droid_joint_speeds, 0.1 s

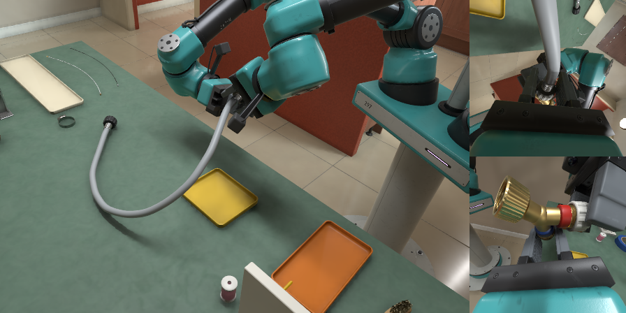R joints -3 64 56 58 100 42, 685 -26 172, -45 89 -6, 83 44 34, 25. L joints -15 46 77 33 43 21, 725 -4 217, 20 -72 -67, 42 -55 72, 33. Camera 1038 581 617, -37 -67 -64, -90 43 6

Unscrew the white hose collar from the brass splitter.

[0.00, 0.00, -0.01, 0.00, 0.00, 0.00, 1.00, -0.24, 0.27, -0.53, -1.42, 1.02, 1.58, 1.00]
